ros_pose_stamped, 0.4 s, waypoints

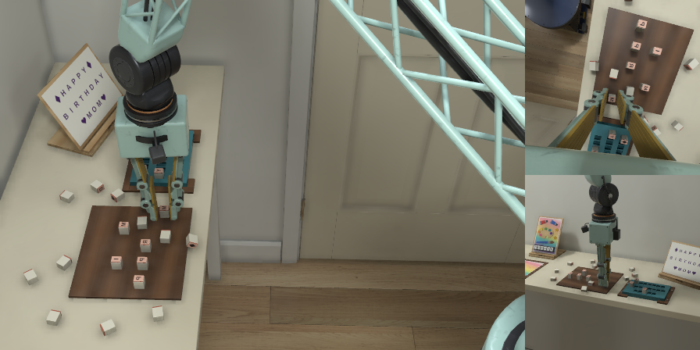R 604 -501 40, 0 0 -100, 100 8 0, 25. Base. Camera 406 424 1035, 1 -71 -70, -100 -2 1
pose: {position: {x: 0.6039, y: -0.5011, z: 0.0401}, orientation: {x: 0.678, y: 0.736, z: 0.001, w: 0.001}}
gripper: {position: 0.0249}
base: {forward: 0.0000, left: 0.0000, turn_left: 0.000}

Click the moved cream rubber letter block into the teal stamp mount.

pose: {position: {x: 0.6030, y: -0.5012, z: 0.0433}, orientation: {x: 0.678, y: 0.736, z: 0.001, w: 0.001}}
gripper: {position: 0.0100}
